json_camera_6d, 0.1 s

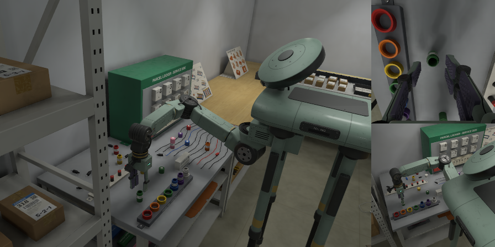R -192 258 1215, -8 90 43, -88 -27 40, 44. Base. Camera 857, 8 -90 -43
{"arm": {"position": [-0.192, 0.258, 1.215], "rotation": [-0.478, 0.346, -0.808, -0.875, -0.266, 0.404], "gripper": 0.044}, "base": [0.000, 0.000, 0.000]}

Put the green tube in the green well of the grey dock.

{"arm": {"position": [-0.192, 0.275, 1.223], "rotation": [-0.477, 0.345, -0.808, -0.875, -0.267, 0.403], "gripper": 0.044}, "base": [0.000, 0.000, 0.000]}
